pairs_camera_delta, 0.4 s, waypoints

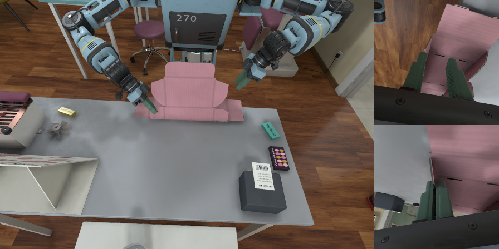R -139 -61 825, 59 67 44, -1 -54 84, 2. L 222 -174 838, -46 53 71, 0 80 -60, 30. Base. Camera 693, 4 -60 -80

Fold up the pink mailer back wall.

R: position x=-3 y=+2 z=+16 rotation rx=-16.1 ry=-1.1 rz=+0.2 grip=-2 | L: position x=-1 y=+2 z=-1 rotation rx=+0.0 ry=+0.2 rz=-0.1 | base forward=+0 left=+0 turn_left=+0.0
